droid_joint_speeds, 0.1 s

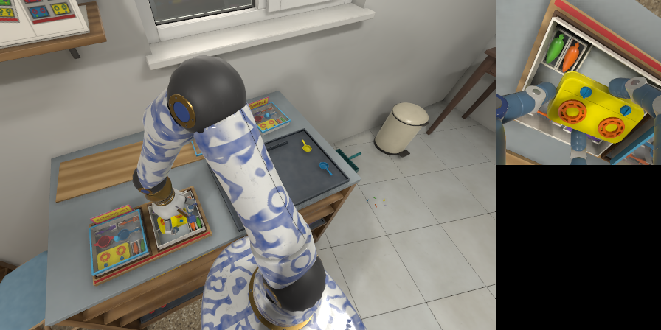R joints -12 30 20 125 -32 29 -31, 401 171 82, 8 -5 -100, 2 100 -5, 60, tips 0 -34 146, 37 21 146, -33 20 146. Torso joints 514. Base. Camera 7 118 781, 55 -27 -79, -44 -90 0

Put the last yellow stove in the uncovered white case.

[-0.04, 0.01, 0.01, -0.01, 0.00, 0.01, 0.04, 0.68, 0.000, 0.000, 0.000, 0.000, 0.000, 0.000, 0.000, 0.000, 0.000, 0.000, 0.000, 0.000, 0.00]
